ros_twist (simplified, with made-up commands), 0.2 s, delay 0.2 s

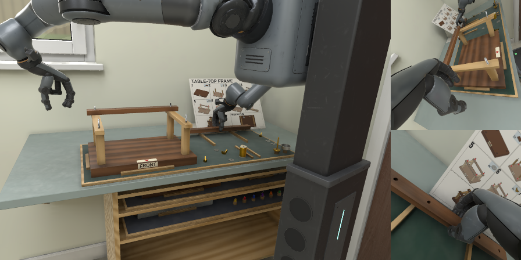R 559 -225 47, 0 0 -100, 97 -25 0, 24, tips 17 27 123, 25 68 124, 6 68 124, -13 41 59. L 516 503 239, -1 1 -100, -37 93 1, 45, tips 16 -16 124, 26 -77 125, 6 -77 124, -13 -41 66. Base. Camera -419 670 432, 76 -58 -29, -60 -80 4

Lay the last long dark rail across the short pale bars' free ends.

right_twist: {linear: {x: -0.019, y: 0.056, z: 0.245}, angular: {x: 0.00, y: 0.00, z: 0.00}}
right_gripper: {position: 0.010}
right_thumb: {thumb_x: 0.000, thumb_y: 0.000, thumb_z: 0.000}
right_index: {index_x: 0.000, index_y: 0.000, index_z: 0.000}
right_middle: {middle_x: 0.000, middle_y: 0.000, middle_z: 0.000}
right_ring: {ring_x: 0.000, ring_y: 0.000, ring_z: 0.000}
left_twist: {linear: {x: 0.000, y: 0.000, z: 0.000}, angular: {x: 0.00, y: 0.00, z: 0.00}}
left_gripper: {position: 0.045}
left_thumb: {thumb_x: 0.000, thumb_y: 0.000, thumb_z: 0.000}
left_index: {index_x: 0.000, index_y: 0.000, index_z: 0.000}
left_middle: {middle_x: 0.000, middle_y: 0.000, middle_z: 0.000}
left_ring: {ring_x: 0.000, ring_y: 0.000, ring_z: 0.000}
cmd_vel: {linear: {x: 0.000, y: 0.000}, angular: {z: 0.00}}
